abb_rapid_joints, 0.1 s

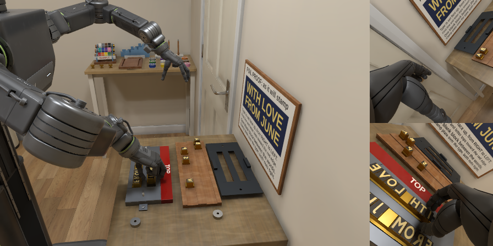R joints 78 41 -122 123 18 -70 107, 425 -123 32, 0 0 -100, 100 2 0, 32, tips 12 17 104, 20 61 105, 5 61 105, -8 34 53, -19 33 47. L joints 113 65 -122 113 69 -45 42, 529 264 213, 0 0 -100, -97 26 0, 81, tips 13 10 103, 18 -89 104, 3 -90 105, -11 -90 102, -24 -88 86. Torso joints 857. Base. Camera 462 -766 555, 9 88 -47, 99 -11 0
T_ROB_R: MoveAbsJ [78.5,41.0,-121.8,123.1,18.2,-70.0,107.3], vmax, fine, tool0;
T_ROB_R: g_MoveTo 31.8;
T_ROB_R: Set_thumb [12.2,17.0,104.4];
T_ROB_R: Set_index [20.0,61.3,105.1];
T_ROB_R: Set_middle [5.4,61.5,105.2];
T_ROB_R: Set_ring [-8.4,33.7,53.0];
T_ROB_R: Set_little [-18.6,33.2,46.8];
T_ROB_L: MoveAbsJ [112.7,65.5,-122.3,113.3,69.4,-45.2,42.3], vmax, fine, tool0;
T_ROB_L: g_MoveTo 80.6;
T_ROB_L: Set_thumb [12.6,10.3,103.3];
T_ROB_L: Set_index [17.7,-89.0,104.3];
T_ROB_L: Set_middle [3.3,-89.5,105.2];
T_ROB_L: Set_ring [-10.5,-90.1,102.1];
T_ROB_L: Set_little [-23.7,-87.9,85.7];
Set_torso [856.6];
Set_base [0.0,0.0,0.0];

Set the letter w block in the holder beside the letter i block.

T_ROB_R: MoveAbsJ [79.6,41.6,-121.4,124.5,19.4,-70.7,106.6], vmax, fine, tool0;
T_ROB_R: g_MoveTo 32.1;
T_ROB_R: Set_thumb [12.3,16.7,104.4];
T_ROB_R: Set_index [20.0,61.1,105.1];
T_ROB_R: Set_middle [5.4,61.6,105.2];
T_ROB_R: Set_ring [-8.3,33.7,54.3];
T_ROB_R: Set_little [-18.6,33.2,48.8];
